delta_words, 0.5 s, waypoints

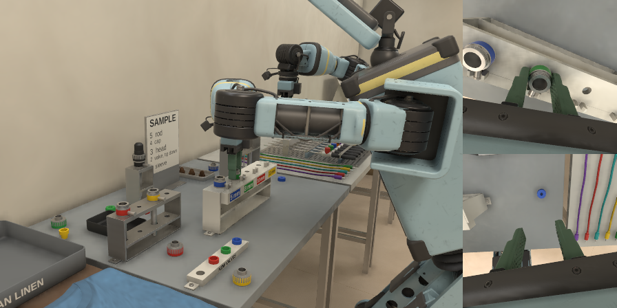R 197 258 1520, 0 100 0, 33 0 94, 44. L 17 367 1177, 0 100 0, 34 0 94, 31. Base. Camera 501, 1 26 97, 100 -2 0

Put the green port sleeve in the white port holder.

R left 1 tipaway 0 L right 0 ccw 1 open 11
